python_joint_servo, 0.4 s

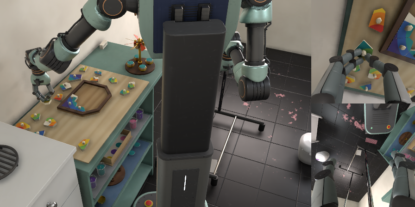R joints -29 2 127 2 -99 -89, 259 -242 969, 0 0 -100, 0 100 0, 126, tips 0 -75 146, 12 74 147, -12 74 147. L joints 2 44 55 48 -67 54, 357 602 875, 0 1 -100, -20 -98 -1, 3, tips 0 12 145, 12 -11 147, -12 -6 146. Torso joints 931. Base. Camera -1055 220 1955, 77 -9 -63, -10 -99 1
right.servo_j([-0.503, 0.034, 2.224, 0.030, -1.722, -1.550])
right.gripper.move(0.126)
right.move_thumb(0.000, -0.075, 0.146)
right.move_index(0.012, 0.074, 0.147)
right.move_middle(-0.012, 0.074, 0.147)
left.servo_j([0.035, 0.760, 0.967, 0.833, -1.176, 0.939])
left.gripper.move(0.003)
left.move_thumb(0.000, 0.012, 0.145)
left.move_index(0.012, -0.011, 0.147)
left.move_middle(-0.012, -0.006, 0.146)
torso.move(0.931)
base.move(0.000, 0.000, 0.000)

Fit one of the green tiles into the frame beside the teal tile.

left.servo_j([-0.109, 0.768, 1.216, 0.830, -1.202, 0.384])
left.gripper.move(0.000)
left.move_thumb(0.000, 0.008, 0.145)
left.move_index(0.012, -0.006, 0.146)
